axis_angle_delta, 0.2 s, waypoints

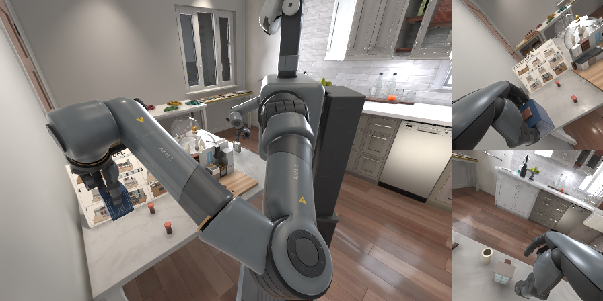R 273 -578 970, 21 -15 -97, -69 -72 -4, 33, tips 16 12 123, 27 80 125, 6 44 75, -13 40 66. L 462 381 1242, 2 1 -100, -83 56 -1, 44, tips 17 -15 124, 26 -76 125, 6 -76 125, -14 -43 56. Base. Camera 114 673 1524, 19 -87 -45, -98 -19 -5

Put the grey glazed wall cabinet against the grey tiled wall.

right position: 1.1 -1.2 -0.8; rotation: 0.75 0.52 -0.41 0.6; gripper: 3.3; thumb: 0.0 0.0 0.0; index: 0.0 0.0 0.0; middle: 0.0 0.0 -0.1; ring: 0.0 0.0 -0.1
left position: 0.0 0.0 0.0; gripper: 3.0; thumb: 0.2 -2.2 -0.4; index: -0.1 1.1 -0.2; middle: 0.0 1.0 -0.2; ring: 0.0 0.0 0.0
base: 0.0 0.0 0.0
